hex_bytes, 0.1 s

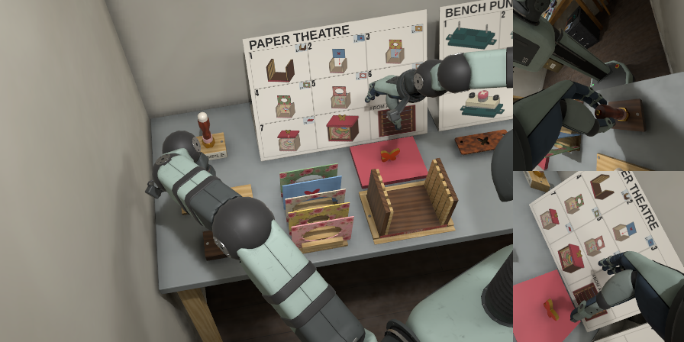R 214 902 775, 0 100 0, -51 0 86, 81, tips 13 -10 103, 18 89 104, 3 90 105, -11 90 102. L -156 958 538, -12 99 11, -73 -16 67, 23, tips 14 -21 105, 20 -56 106, 5 -57 105, -8 -36 47. Base. Camera 1856, -6 82 57, 100 8 0

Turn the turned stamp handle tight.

8008008008008008000008008008008008008008008008008008008007FD7FF8057F682F6B6B307FB8108018037F17FF8007F2801800800800800800800
